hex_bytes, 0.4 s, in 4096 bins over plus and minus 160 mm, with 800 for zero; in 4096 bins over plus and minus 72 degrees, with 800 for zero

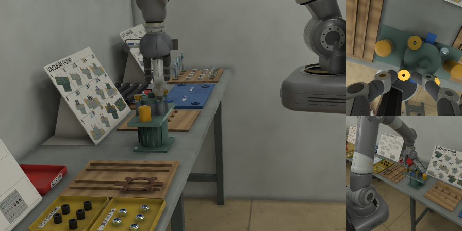R -63 350 1529, 0 100 0, -5 0 100, 26, tips 0 -26 176, 30 124 158, 0 24 178, -30 123 158. Base. Camera 541, -2 27 96, 100 6 0

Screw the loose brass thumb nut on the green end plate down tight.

8078037F68017FF2E3D40800800800800800800800800800800800800800800800
